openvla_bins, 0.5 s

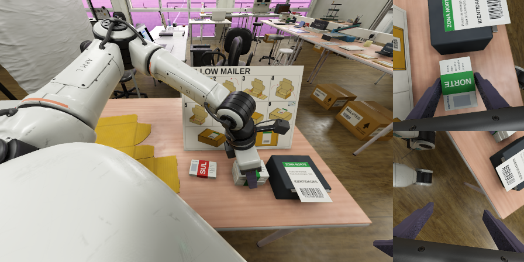R 278 232 209, 10 63 77, 66 -62 42, 110. L 167 133 452, 34 67 66, 2 69 -72, 70. Base. Head 42 44. Camera 1241, 0 -72 -70

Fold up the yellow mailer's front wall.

128 128 128 128 128 128 219 142 72 89 126 146 131 139 128 128 128 128 128
